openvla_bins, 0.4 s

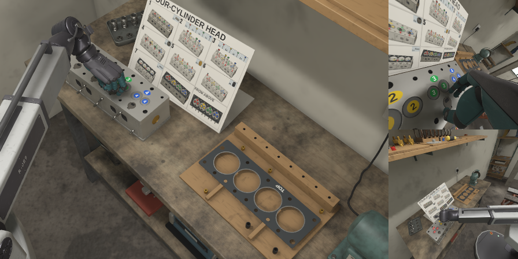R -254 -127 1503, -3 65 76, 94 27 -20, 33, tips 15 24 122, 24 72 123, 6 71 123, -9 32 78, -18 32 70. Base. Camera 1274, 0 -58 -81

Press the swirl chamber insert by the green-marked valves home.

138 128 125 123 140 120 90 128 128 128 128 128 128 128 128 128 128 128 128 128 128 128 128 128 128
